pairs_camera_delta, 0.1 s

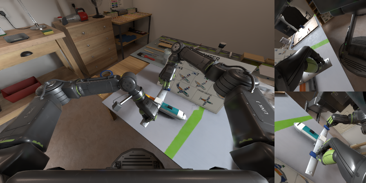R 184 -31 589, 0 65 76, -54 64 -55, 0, tips 15 41 124, 23 50 125, 6 48 123, -10 41 61, -21 40 55. L 48 139 461, 1 65 76, -85 -40 35, 0, tips 15 -43 124, 24 -49 125, 5 -48 124, -10 -43 57, -22 -42 52. Base. Head 0 49. Camera 532, 0 -65 -76

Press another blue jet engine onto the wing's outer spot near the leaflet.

R: position x=+2 y=-3 z=+0 rotation rx=-0.5 ry=+0.4 rz=-0.2 thumb thumb_x=+0 thumb_y=+3 thumb_z=-1 index index_x=+0 index_y=+1 index_z=-1 middle middle_x=+0 middle_y=+2 middle_z=+1 ring ring_x=+0 ring_y=+0 ring_z=+2 little little_x=+0 little_y=+0 little_z=+2 | L: position x=-1 y=+0 z=+1 rotation rx=-0.5 ry=-0.2 rz=+0.4 thumb thumb_x=+1 thumb_y=-14 thumb_z=-6 index index_x=-2 index_y=+6 index_z=-3 middle middle_x=+0 middle_y=+5 middle_z=-3 ring ring_x=+0 ring_y=+0 ring_z=+0 little little_x=+1 little_y=+1 little_z=+1 | base forward=+0 left=+0 turn_left=+0.0
